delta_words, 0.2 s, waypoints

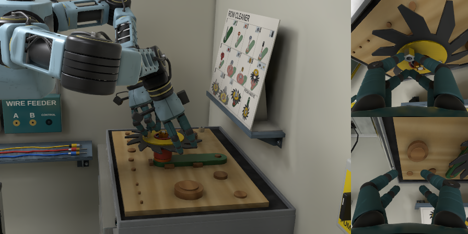R 35 385 1026, 41 91 8, -19 0 98, 42, tips 19 -29 131, 19 29 131, -19 28 131, -19 -29 131. L -56 429 1240, 35 92 -14, 36 0 93, 13, tips 19 14 130, 19 -15 131, -19 -5 127, -19 6 127. Base. Camera 563, 1 30 95, 100 -4 0

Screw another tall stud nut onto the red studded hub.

R right 0 tipaway 0 close 1t500501500i500500500m500500500r500500500 L left 5 down 1 near 5 cw 34 close 13t500488495i500520491m500509496r500491496 B500500500
